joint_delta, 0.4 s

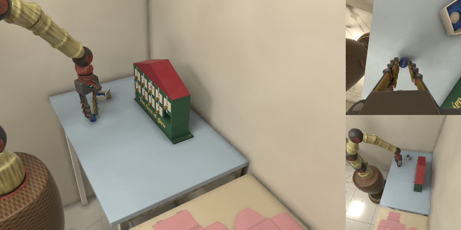R joints -10 3 25 111 0 41 -82, 483 77 46, 0 0 -100, 100 2 0, 28. Torso joints 129. Base. Camera -149 -967 881, 61 54 -59, 67 -74 1

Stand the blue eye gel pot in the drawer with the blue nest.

R450575459386497582433497 B500500500
